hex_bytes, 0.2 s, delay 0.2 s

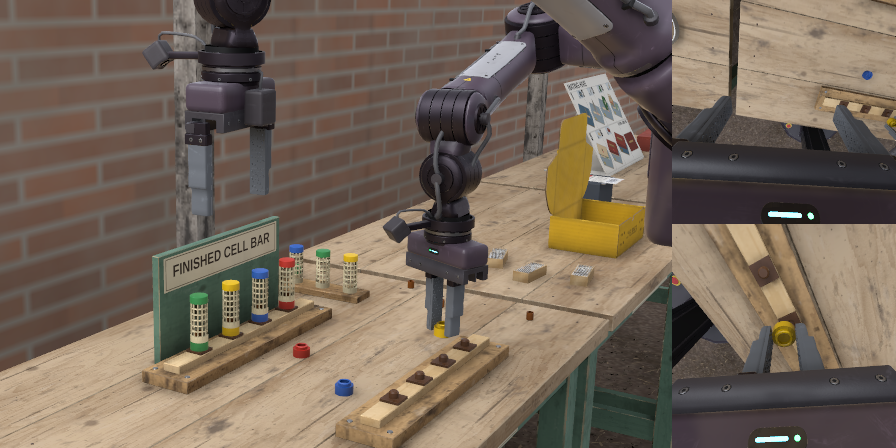R 157 455 1306, 0 100 1, -62 0 78, 24. L -106 227 1062, 0 100 0, 42 0 91, 110. Base. Camera 549, 1 24 97, 100 -2 0

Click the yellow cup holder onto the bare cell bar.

8E87C47DD800800800FC8800800800800800800000800800800
